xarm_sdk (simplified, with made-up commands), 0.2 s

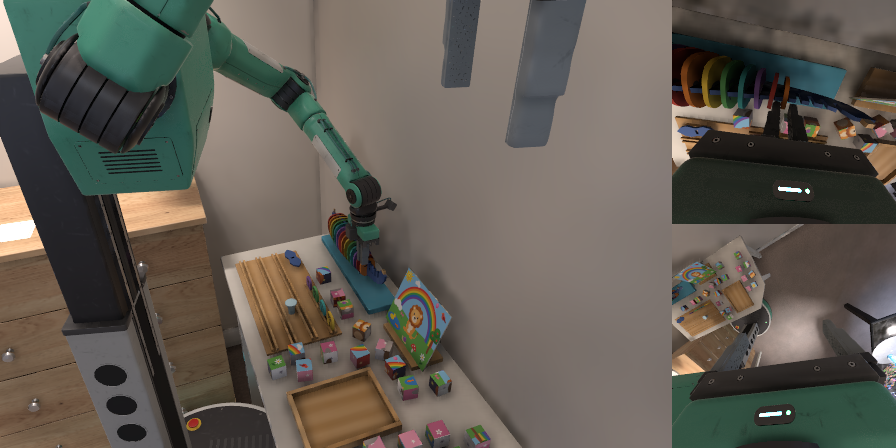R 420 -551 800, 0 0 -100, 0 -100 0, 110. L 472 242 111, 0 0 -100, 25 -97 0, 12. Base. Camera 292 -847 889, 8 85 -52, 99 -11 -2
right.set_servo_cartesian([420.1, -550.9, 800.0, -180.0, 0.1, 0.0])
right.set_gripper_position(850)
left.set_servo_cartesian([471.8, 241.9, 111.3, 179.9, -0.1, 14.5])
left.set_gripper_position(91)
base.move(0.0, 0.0, 0.0)

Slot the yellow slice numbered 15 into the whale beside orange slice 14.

right.set_servo_cartesian([420.1, -550.7, 799.9, -179.9, 0.2, 0.0])
left.set_servo_cartesian([469.2, 238.6, 138.4, 179.9, 0.0, 11.4])
